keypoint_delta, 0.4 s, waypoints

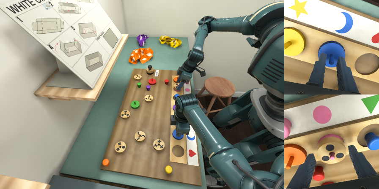R 187 598 636, -28 96 4, -17 -1 -99, 60. L 130 601 321, -1 100 1, -7 1 -100, 20. Base. Camera 658, -5 73 69, 100 6 0

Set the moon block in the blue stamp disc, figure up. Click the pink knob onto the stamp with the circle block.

R528474539537507475544508513 L434483498492501457508500542 B500500500
